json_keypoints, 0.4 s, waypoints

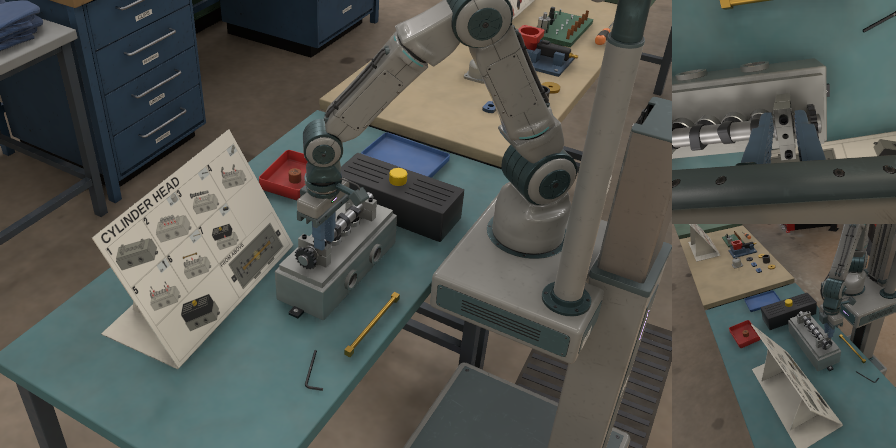R 386 286 159, 0 0 -100, 3 100 0, 22. Camera -289 1296 1144, 43 -66 -61, -84 -54 0
{"arm": {"points": [385.8, 286.4, 279.4, 385.3, 265.1, 159.5, 386.7, 306.7, 159.3]}}

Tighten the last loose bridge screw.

{"arm": {"points": [385.6, 286.0, 281.3, 402.6, 273.0, 161.4, 369.4, 298.2, 161.2]}}
